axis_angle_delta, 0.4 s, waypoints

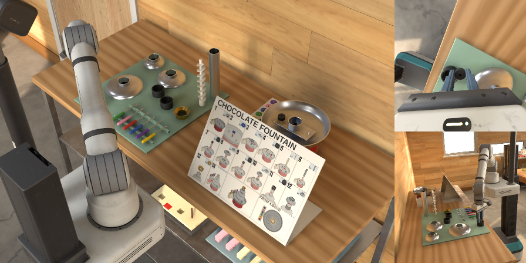R 397 585 73, 0 1 -100, 85 52 1, 26. Base. Camera -453 -906 1384, 50 53 -68, 71 -71 -3

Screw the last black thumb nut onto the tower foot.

position: 5.8 -11.9 4.5; rotation: -0.02 -0.01 1.00 21.6; gripper: 2.0
